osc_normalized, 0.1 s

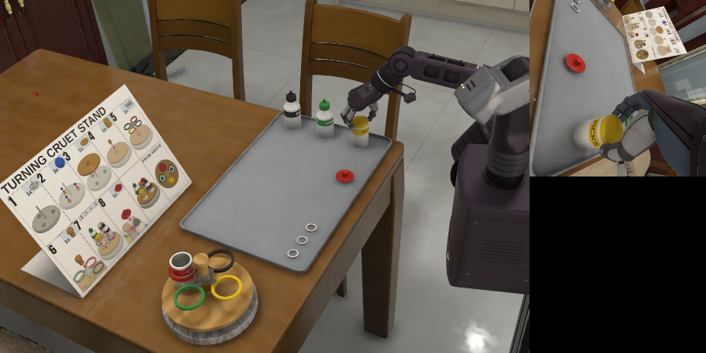R 344 -519 870, 13 -24 -96, 88 48 0, 41, tips 13 10 104, 20 65 106, 5 64 106, -8 33 55, -18 33 50. Base. Camera 196 894 1901, 22 -73 -65, -97 -21 -9

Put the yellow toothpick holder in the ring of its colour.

[0.000, 0.000, 0.000, 0.000, 0.000, 0.000, 0.40, 0.000, 0.027, -0.002, -0.001, -0.011, -0.001, 0.000, -0.010, -0.002, 0.000, 0.000, -0.007, 0.000, 0.000, 0.000, 0.000, 0.000, 0.000]
